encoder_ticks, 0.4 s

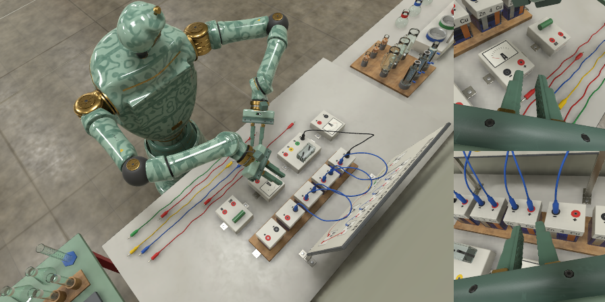R joints 103 9 -92 80 -156 64 47, 704 63 948, 76 32 -57, 39 -92 0, 18. L joints 105 60 -99 124 -121 36 15, 544 118 926, 49 -65 -58, -79 -62 2, 18. Torso joints 208. Base. Camera 968 -283 1854, -44 28 -85, 68 73 -11
3220,2155,1007,2955,268,2779,2582,18,3247,2728,926,3456,667,2454,2215,18,208,0,0,2048

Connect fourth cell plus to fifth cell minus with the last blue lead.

3240,2194,998,2993,326,2792,2518,18,3280,2700,912,3450,687,2513,2175,19,208,0,0,2048
